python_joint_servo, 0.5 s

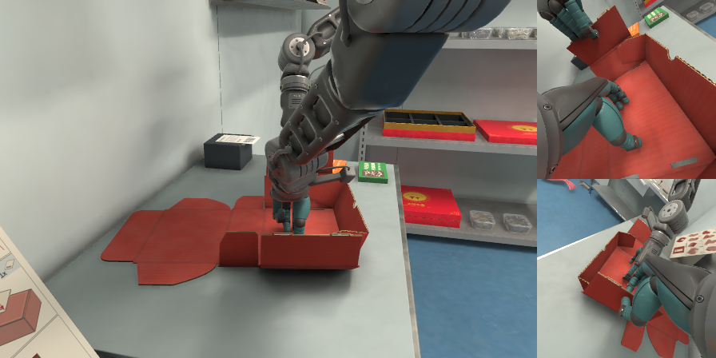R joints -54 20 -18 118 -150 51 99, 55 -125 979, 1 -12 -99, 1 99 -12, 0, tips 17 33 108, 20 47 107, 6 45 63, -10 43 56. L joints -10 32 -70 89 21 -20 -28, 73 31 874, 0 0 -100, -10 99 0, 69, tips 16 -3 124, 24 -90 125, 6 -83 124, -10 -40 65. Torso joints 709. Base. Camera 106 733 1254, 2 -94 -35, -100 -2 0
right.servo_j([-0.946, 0.343, -0.314, 2.065, -2.616, 0.890, 1.730])
right.gripper.move(0.000)
right.move_thumb(0.017, 0.033, 0.108)
right.move_index(0.020, 0.047, 0.107)
right.move_middle(0.006, 0.045, 0.063)
right.move_ring(-0.010, 0.043, 0.056)
left.servo_j([-0.177, 0.557, -1.229, 1.546, 0.365, -0.344, -0.489])
left.gripper.move(0.069)
left.move_thumb(0.016, -0.003, 0.124)
left.move_index(0.024, -0.090, 0.125)
left.move_middle(0.006, -0.083, 0.124)
left.move_ring(-0.010, -0.040, 0.065)
torso.move(0.709)
base.move(0.000, 0.000, 0.000)

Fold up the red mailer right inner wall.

right.servo_j([-0.945, 0.586, -0.204, 1.972, -1.990, 0.797, 1.402])
right.gripper.move(0.028)
right.move_thumb(0.016, 0.014, 0.108)
right.move_index(0.016, 0.075, 0.108)
right.move_middle(0.006, 0.044, 0.067)
right.move_ring(-0.010, 0.041, 0.062)
left.servo_j([-0.158, 0.546, -1.253, 1.484, 0.386, -0.298, -0.507])
left.gripper.move(0.053)
left.move_thumb(0.015, -0.008, 0.124)
left.move_index(0.024, -0.087, 0.125)
left.move_middle(0.006, -0.087, 0.125)
left.move_ring(-0.010, -0.040, 0.064)
torso.move(0.708)
